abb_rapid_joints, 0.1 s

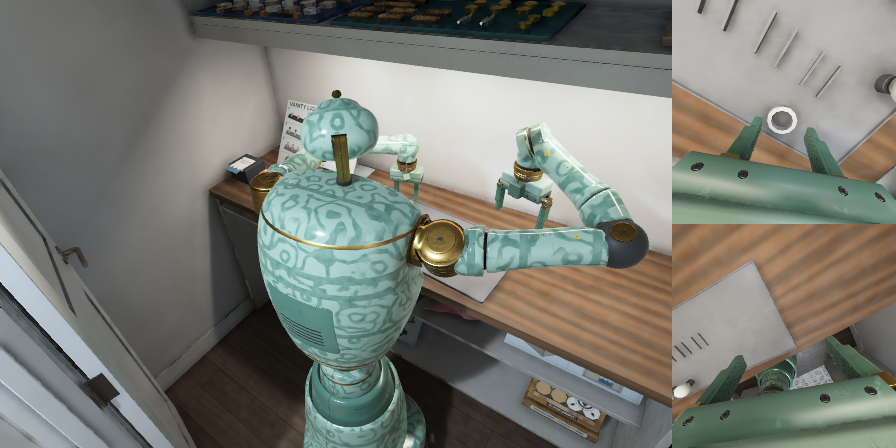R joints 127 74 -97 124 -118 130 -153, 370 -336 1087, -2 0 -100, -39 -92 1, 110. L joints 95 13 -98 66 119 -96 -87, 580 78 892, 0 0 -100, -19 98 0, 59. Torso joints 295. Base. Camera -541 -443 1772, 62 48 -63, 54 -83 -10
T_ROB_R: MoveAbsJ [127.3,74.4,-97.0,123.8,-118.2,129.8,-152.7], vmax, fine, tool0;
T_ROB_R: g_MoveTo 110.0;
T_ROB_L: MoveAbsJ [95.0,13.5,-98.0,66.3,119.0,-96.4,-86.7], vmax, fine, tool0;
T_ROB_L: g_MoveTo 58.8;
Set_torso [295.5];
Set_base [0.0,0.0,0.0];

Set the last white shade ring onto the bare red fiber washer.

T_ROB_L: MoveAbsJ [94.5,13.3,-97.9,65.8,118.6,-96.2,-87.5], vmax, fine, tool0;
Set_base [0.0,0.2,0.0];
